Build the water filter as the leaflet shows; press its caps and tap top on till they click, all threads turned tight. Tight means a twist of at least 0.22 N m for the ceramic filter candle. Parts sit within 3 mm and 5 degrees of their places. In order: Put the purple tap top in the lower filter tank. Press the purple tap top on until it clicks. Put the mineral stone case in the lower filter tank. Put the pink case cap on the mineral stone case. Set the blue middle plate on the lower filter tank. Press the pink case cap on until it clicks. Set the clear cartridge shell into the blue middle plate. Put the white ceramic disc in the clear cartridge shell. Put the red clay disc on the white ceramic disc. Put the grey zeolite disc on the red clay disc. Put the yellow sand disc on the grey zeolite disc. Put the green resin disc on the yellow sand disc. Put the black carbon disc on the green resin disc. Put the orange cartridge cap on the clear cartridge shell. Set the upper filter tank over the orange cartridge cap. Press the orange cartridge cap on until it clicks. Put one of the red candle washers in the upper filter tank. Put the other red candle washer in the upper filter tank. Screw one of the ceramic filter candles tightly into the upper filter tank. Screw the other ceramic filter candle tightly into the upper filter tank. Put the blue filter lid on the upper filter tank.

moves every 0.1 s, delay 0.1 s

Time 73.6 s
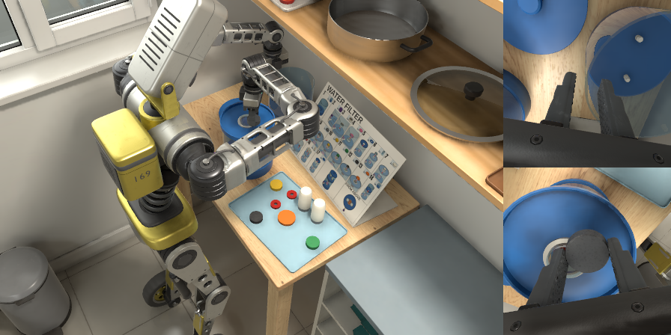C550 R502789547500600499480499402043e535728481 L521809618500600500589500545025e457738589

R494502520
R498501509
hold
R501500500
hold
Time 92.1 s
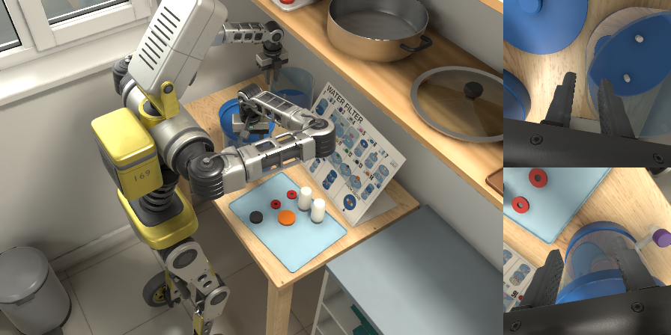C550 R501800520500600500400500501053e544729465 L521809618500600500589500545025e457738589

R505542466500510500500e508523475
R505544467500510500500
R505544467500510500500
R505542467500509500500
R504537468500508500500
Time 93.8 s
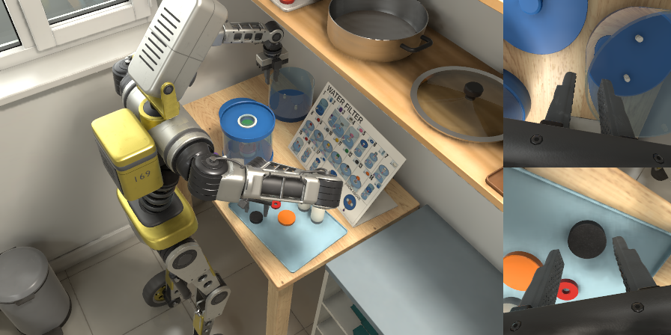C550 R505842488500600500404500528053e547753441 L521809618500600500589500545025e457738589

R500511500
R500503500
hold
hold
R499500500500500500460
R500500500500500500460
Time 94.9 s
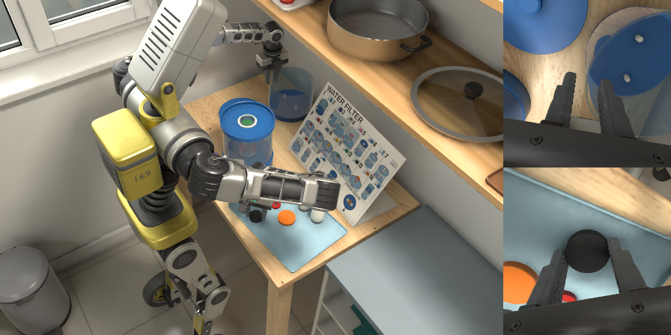C550 R505845488500600500404500528043e546755441 L521809618500600500589500545025e457738589

R499459513e506476508
R498455520e505473515
R497454523
R497455525
R498457526
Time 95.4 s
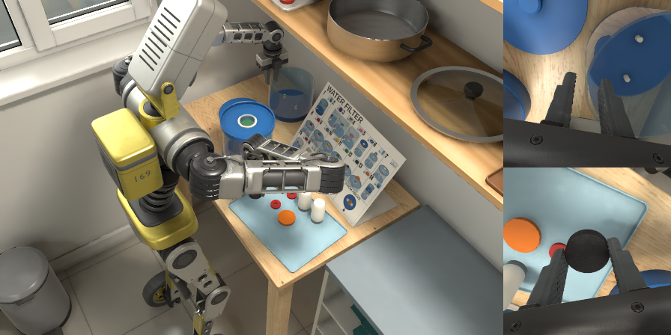C550 R504822497500600500404500528043e548743446 L521809618500600500589500545025e457738589

R498458528
R497459530
R496461533
R496463535e491478527
R496467538
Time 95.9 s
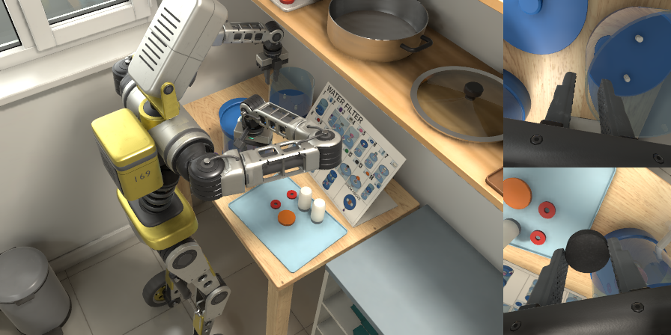C550 R502799514500600500404500528043e547731457 L521809618500600500589500545025e457738589

R495474543
R494483547
R493492549
R493498547
R494502543
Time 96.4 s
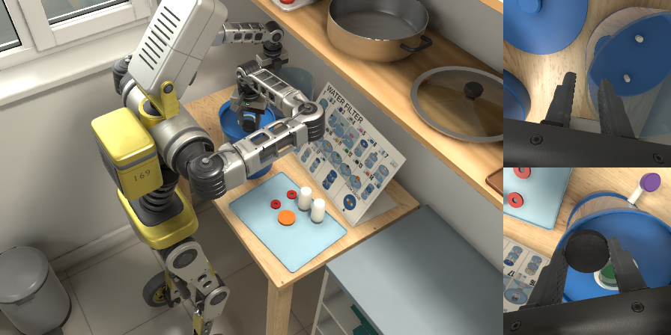C550 R499788539500600499404500528043e538726476 L521809618500600500589500545025e457738588

R496503534
R497502523
R499501513
R500501505
hold
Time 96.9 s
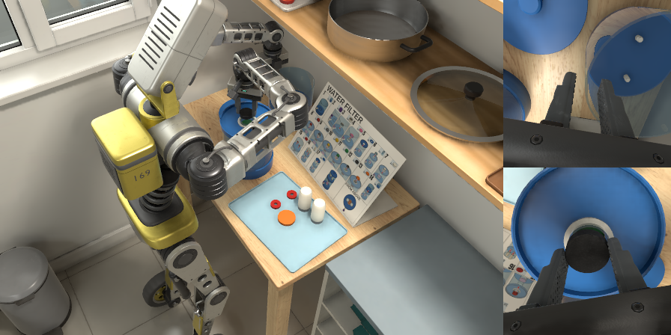C550 R497789553500600500404500528043e528727488 L521809618500600500589500545025e457738588

hold
hold
R501506504
R502511506
R501512505
R500511502
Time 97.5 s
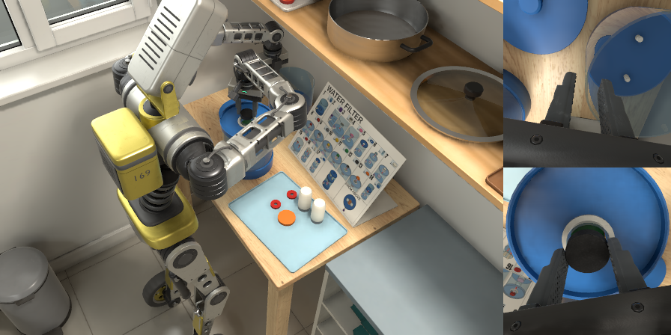C550 R498792554500600500404500528043e527729489 L521809618500600500589500545025e457738588

R501511500
R501510500
R500506500
hold
hold
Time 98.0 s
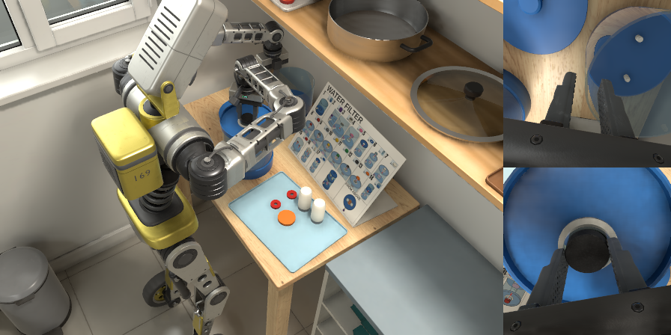C550 R498797555500600500404500528043e526732490 L521809618500600500589500545025e457738588

hold
R500500500500500500510
hold
hold
hold
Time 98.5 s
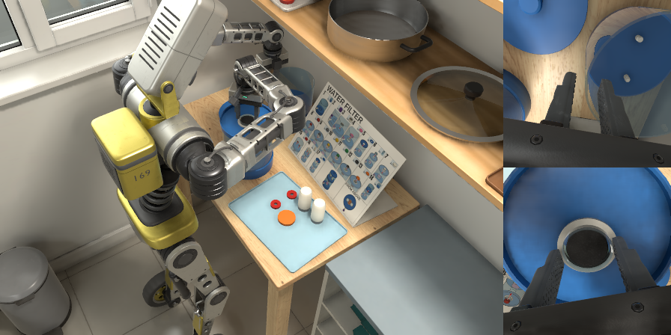C550 R498797555500600500404500528053e526732490 L521809618500600500589500545025e457738588

R501498500
R501487498
R503476492
R509476476
R515483461500500500516
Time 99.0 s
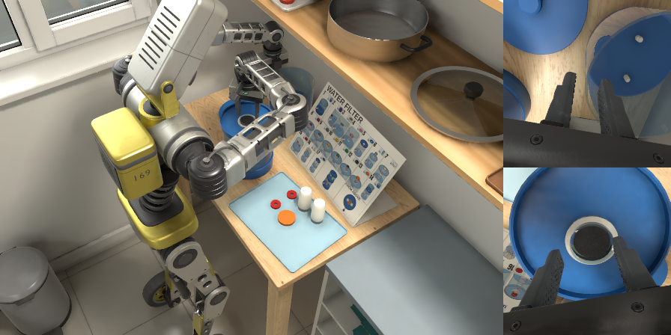C550 R499790552500600500404500528053e528729488 L521809618500600500589500545025e457738588

R518495453
R518507451500499500500
R517517452499498500500
R516523454499498501500
R516529458499498501500
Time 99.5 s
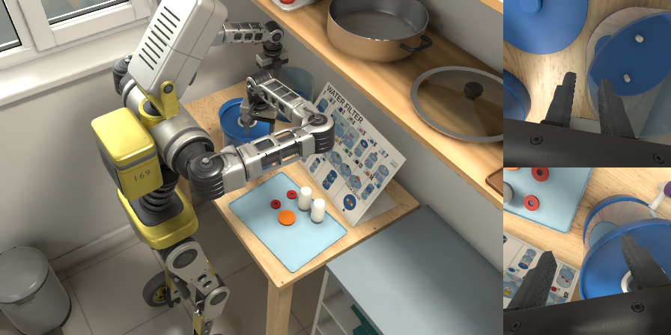C550 R508792527500600500404500526069e543726467 L521809618500600500589500545025e457738588

R516533461500498500500
R515537464
R515539467499498500500
R516540470
R518540471500498500500e502514473
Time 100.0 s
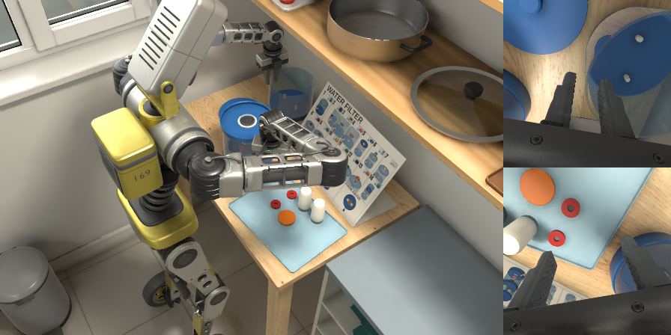C550 R517812506500600500403500523069e549735447 L521809618500600500589500545025e457738588

R519541472
R520540474500499500500
R519536476500499499500
R518531479500499499500
R514523485
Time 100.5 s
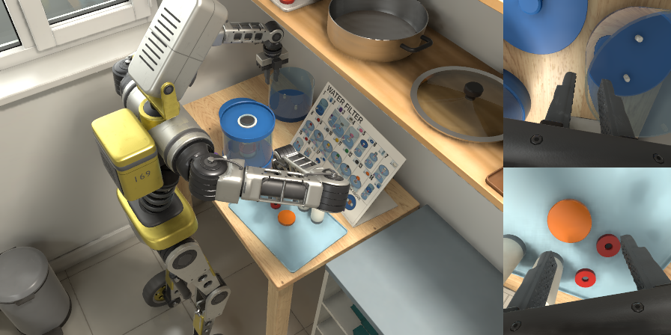C550 R527833491500600500402500520069e549744433 L521808618500600500589500545025e457738589

R509515490
R504507495
hold
hold
R500510500
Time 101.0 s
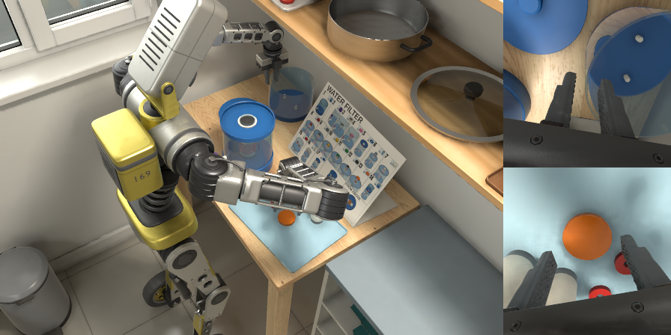C550 R531839488500600500402500520069e548747429 L521809618500600500589500545025e457738589

R500521500
R500524500
R500519500
R500511500e499504505
hold
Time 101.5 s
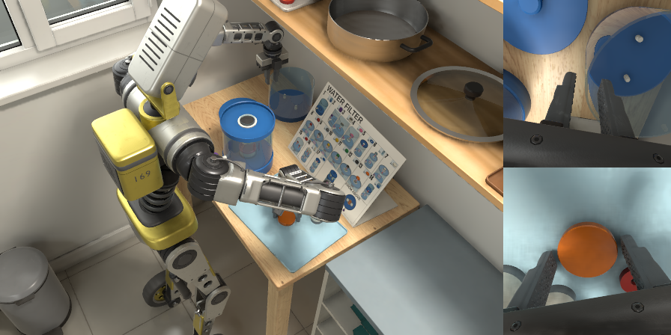C550 R531849488500600500402500520069e547752431 L521809618500600500589500545025e457738589

hold
hold
hold
R500500500500500500460
R500500500500500500460
R500500500500500500460
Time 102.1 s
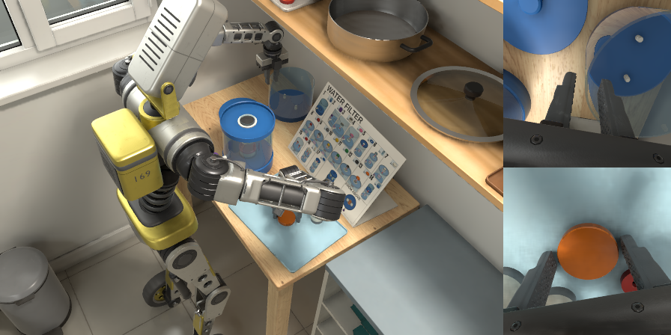C550 R531849488500600500402500520059e547752432 L521809618500600500589500545025e457738589

R500500500500500500490
R499498500500499500490
R499486501500498500490
R498471503500495500500
R493459507500487500500
R488452511500479500500
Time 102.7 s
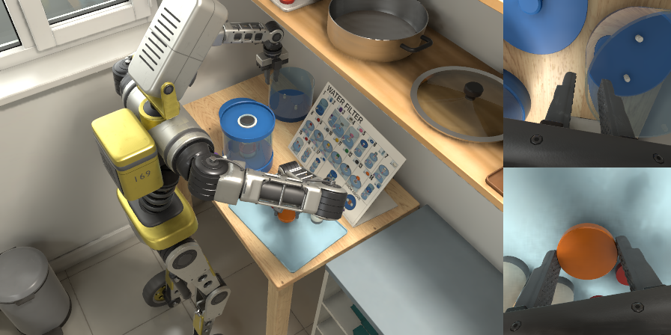C550 R530843488500600500401500516059e548748430 L521809618500600500589500545025e457738589

R486450516499474500500e505471512
R484452520499471501500e504471518
R484453524500469501500e502472521
R485455527500467500500
R485458531500466500500
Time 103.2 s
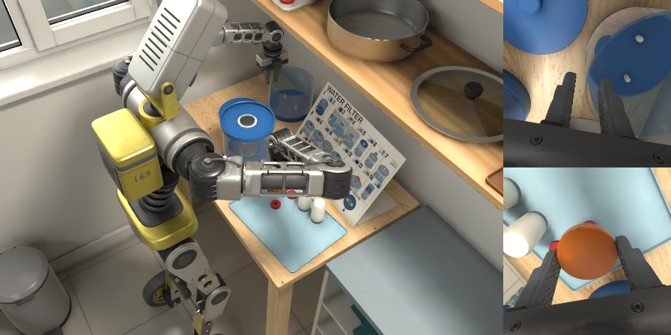C550 R522816498500600500406500466059e550733437 L521809618500600500589500545025e457738589

R486461536500465500500
R487466541500465500500
R487472544500465500500
R486479548500466500500
R485485551500467500500
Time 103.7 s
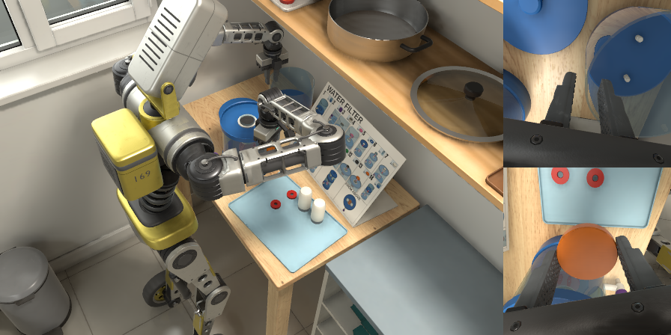C550 R515795519500600500447500415059e547723456 L521809618500600500589500545025e457738589

R483491551500469500500
R482495550501471500500
R482497547501475500500
R483499541501481500500
R487500530501487500500
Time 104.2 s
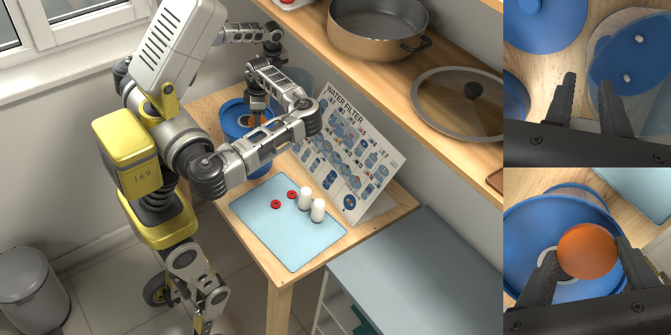C550 R505790546500600499501499400059e534725481 L521809618500600500589500545025e457738589

R492500519501492500500
R497500509
hold
hold
hold
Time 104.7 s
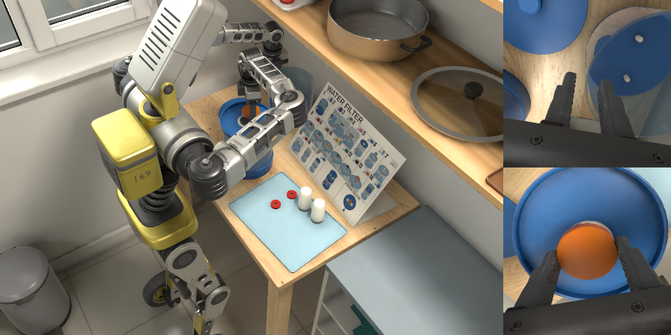C550 R501790556500600500515500401059e527726489 L521809618500600500589500545025e457738589

R495507500 L501507499
R489513499 L502513499
R491514499 L502513499
R497512499 L501511500
R499512499 L500511500
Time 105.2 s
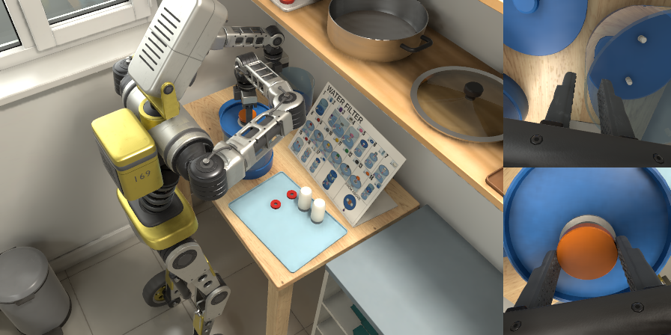C550 R498795555500600500515500401059e526728490 L521813618500600500589500545025e458741587

R500512500 L500513500
R500508501 L500519500
L500525500
L500525500
L500521501
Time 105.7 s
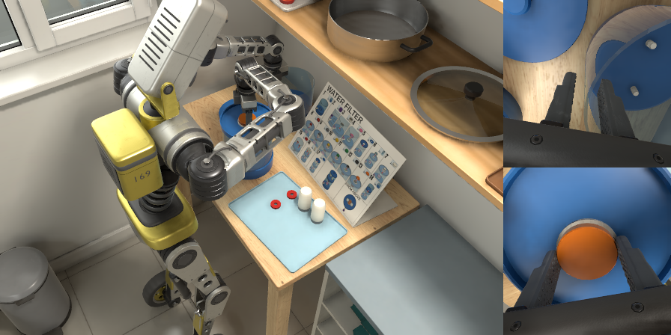C550 R498799555500600500515500401059e526731490 L521824618500600500589500545025e461747583

L501512500
L501504500
hold
hold
R500501500500500500510 L500500500500500501475
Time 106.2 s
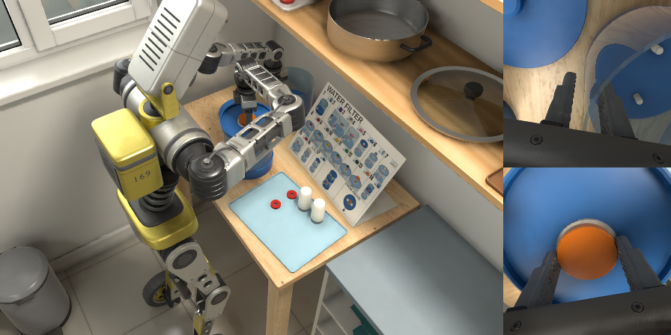C550 R498799555500600500515500401059e526731490 L522828618500600500589500545025e465751578

hold
L500501499500500500500
hold
R500499500
R500493500
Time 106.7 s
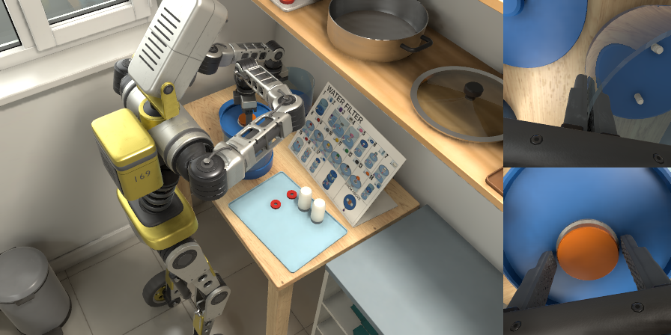C550 R498799555500600500515500401069e526731490 L522828618500600500589500545003e466751578

R500488500
R500491500
hold
hold
R500500500499500500460
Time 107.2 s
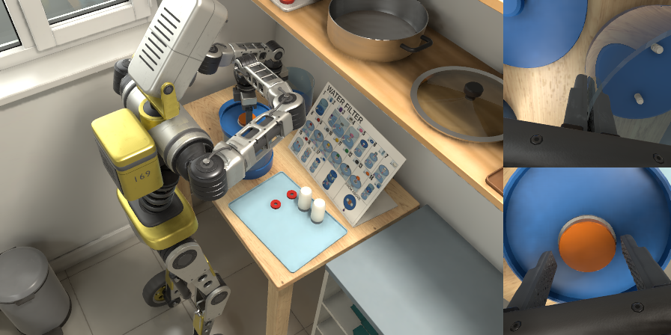C550 R498796555500600500515500401069e526729490 L522828618500600500589500545003e466751578

R500500500499500500460
R500500500500500500460
R500500500500500500482
hold
hold
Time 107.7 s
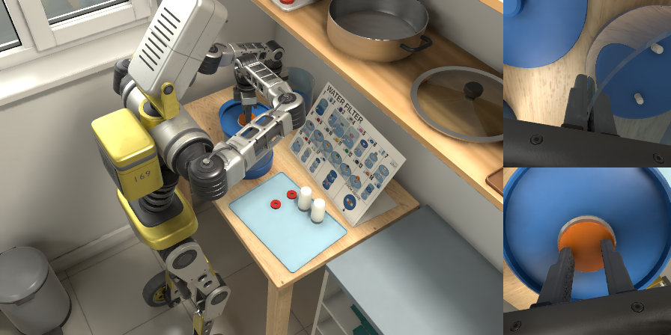C550 R498795555500600500515500401029e526729490 L522828618500600500589500545003e465751578

hold
hold
R500501501
R500505501
R500509500
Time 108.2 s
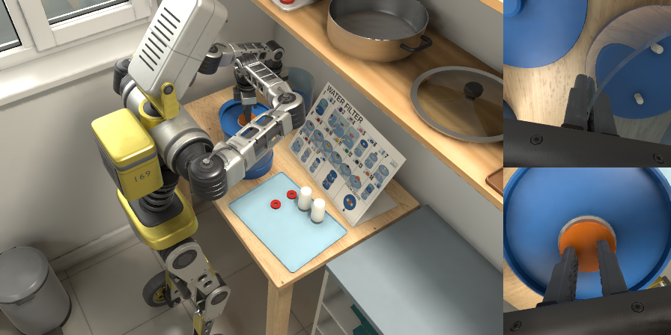C550 R498796555500600500515500401022e526729490 L522828618500600500589500545003e465751578

R500510500
R500514500
R500518500
R500521500
R500522500
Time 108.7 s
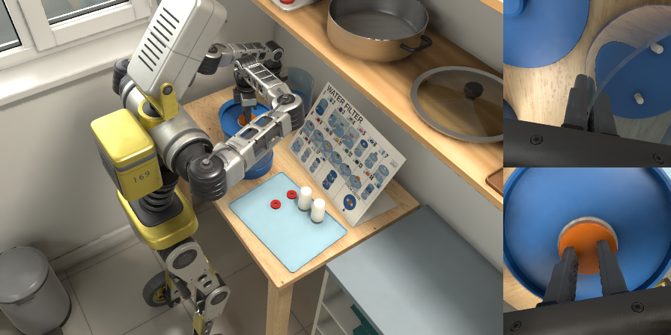C550 R498797555500600500514500401022e526730490 L521828617500600500589500545003e465751578

hold
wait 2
R500511500 L500490502
R500500500 L497479501
R503489496500503500500 L490472501e468472533
R508478491501509500500e511483488 L481469496
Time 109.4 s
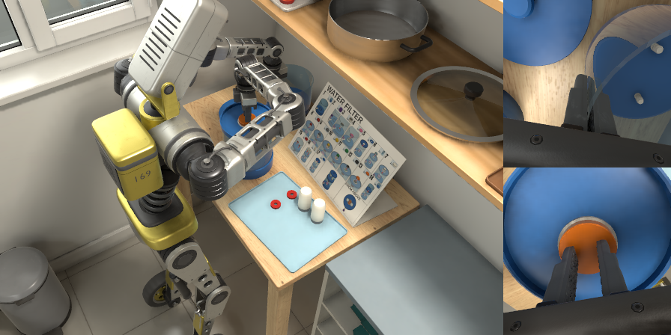C550 R498796555500600499514499401022e526730490 L520823618499600500589501545003e461748583

R511474486501513501522 L474469493
R516480482500519501500 L470468491
R521488477499528502500 L465465490
R523495475500533502500 L462462488
R522500476501534501500 L462462486
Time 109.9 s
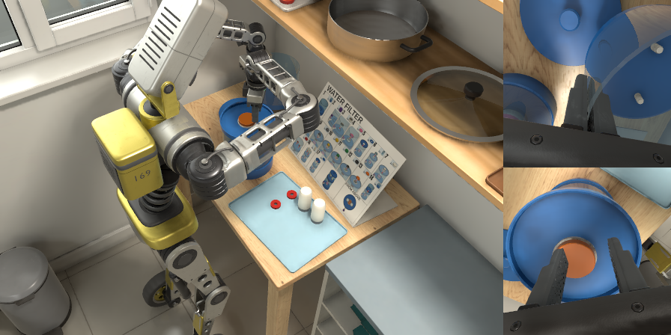C550 R507786546498600500476500403044e534722481 L503805613499600500589501545003e438733598

R520504478501534501500 L462462486
R519506479501534502500 L463462486
R518509480501534502500 L464461483
R517512482501534501500 L466461480e462489498
R515515483501534501500 L469461477500499499500e466490496
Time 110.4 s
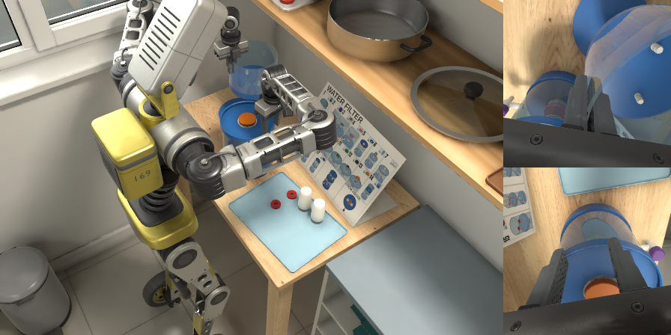C550 R518789534496600505421500438044e543722465 L482785604499600500589501545003e413725602

R513517485501534501500e507502483 L473462473e471494495
R512519487501534501500 L484466464e485494497
R511520489502534500500 L497471457e501490499
R510523489502534500500 L510480453e517488501
R509523490502534500500 L521490451e532485501
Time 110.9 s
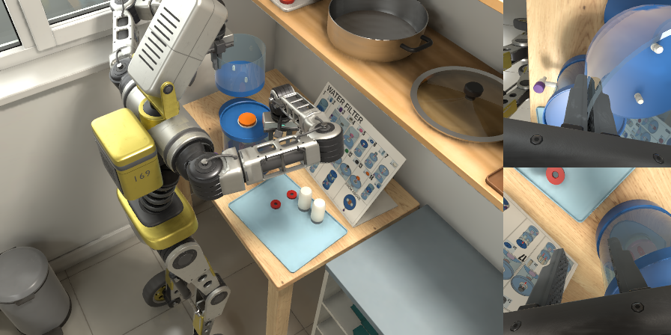C550 R524800526500600509400500499044e547724456 L473767585499600500588501547003e402720600

R508524492502534499500 L527498451e540485500
R507525493501534499500 L527503452e543488498
R507525493501534499500 L524504455e543490495
R506526493502534499500 L521503458e540492493
R506527492502534499500 L516502467e531495493
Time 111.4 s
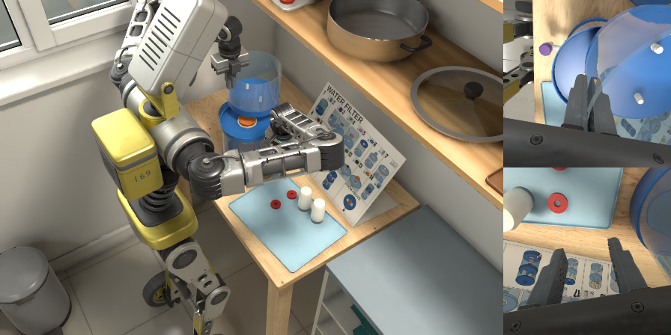C550 R529813522507599510420500560044e548730454 L486768559499600500589501546003e424713599

R507527491501535498500 L510502478e520496494
R508528491501535498500 L505501489
R509530490501534498500 L502499496
R510530488501531499500
R510528488500528499500
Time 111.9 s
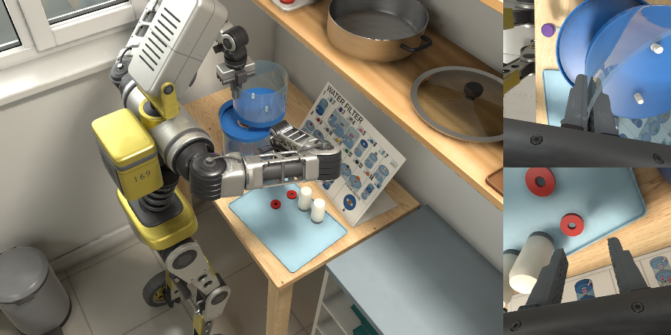C550 R533829517515599504473500596044e547741454 L489769550499600499589501546003e434711597

R508523490500522499500 L500499501501500498500
R505517493500514499500
R504509496500507499500
R501503499
hold
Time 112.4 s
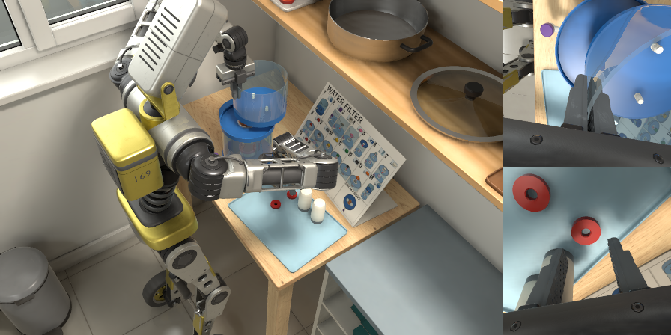C550 R537839513517599499503500600044e546749453 L489769550500600500589500546003e434711597

R500500500500500500500
hold
R500507500 L493500497501501499500
R499518500 L483502493501503499500
R499522500 L477503491501504498500
R500521500e495510506 L476504490501504498500
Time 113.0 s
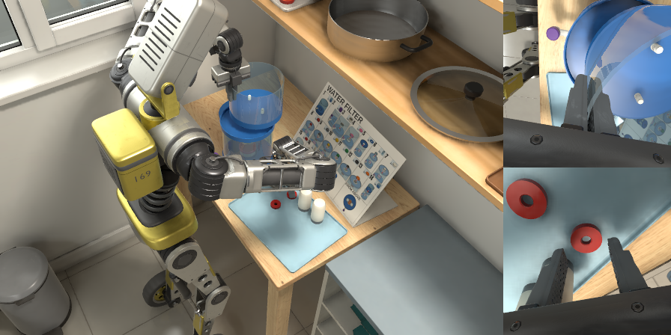C550 R536844513517599499503500600044e545751454 L484770548500600500590500544003e432712597

R500514500 L483506492
L492507496
L497508499
R500500500 L499509500500501499500
L500509500
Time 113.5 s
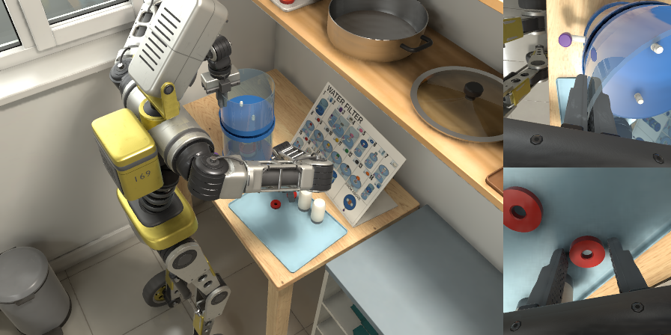C550 R536849513517599499503500600044e543754456 L478774546501600500591499541003e429714599

L501509500501500499500
L500507500
L500502500
hold
hold
R500500500500500500460 L500500500500500500522
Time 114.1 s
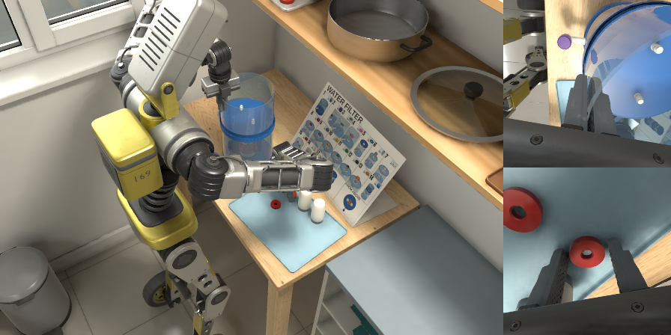C550 R536849513517599499503500600044e543754456 L478778546501600501591499541003e430716599

R500500500500500500460
R500500500500500500461 L500500500
hold
R500496500 L500497500
R500484500500501500500 L500486500e497491499
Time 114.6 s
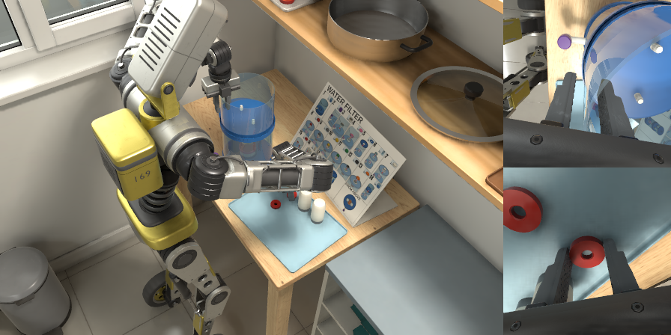C550 R536849513517599499503500600035e543754456 L478778546501600500591499541025e430716599

R499470501500502500500 L500473500e496485497
R497459502500504500500 L500461500498500499500e490483497
R496452503500506500500 L500455504494501498500
R495448504500507500500 L499459514485502494500
R494448506499508500500 L499469524476502490475
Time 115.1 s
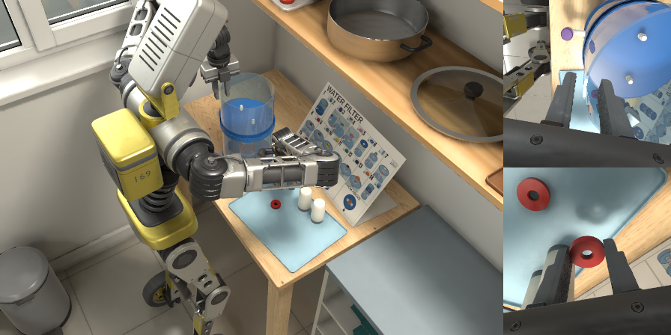C550 R535831514517598499508500600035e547745453 L478762546502600496592499540025e425709598

R492449507499508500500e502474503 L502484531471502489500
R492450508500508500500e501472504 L507497533470503488500
R492451509500509500500e499472506 L512506531470503488500
R491451510499510501500 L515509529470503488500
R490451511499510500500 L518509528471503488500
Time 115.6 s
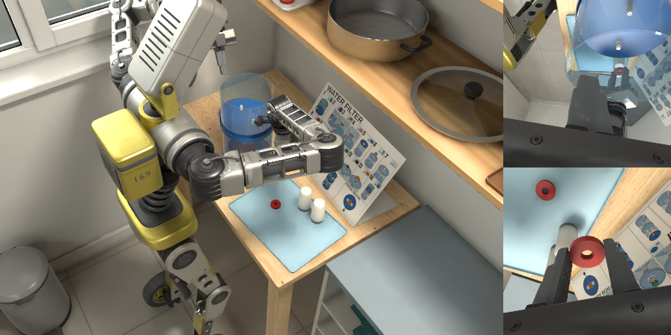C550 R531803517517598496524499597035e548730455 L481754562520582446593500536000e400724600

R489451513500509500500 L521508529471502489500
R487452515500509500500 L523506530470503489500e527515505
R486454516500510500500 L524504532472503490500e537519504
R484456519500510500500 L524502531477502492500e541526501
R481458522500509500500 L521501526483501494500e539527498
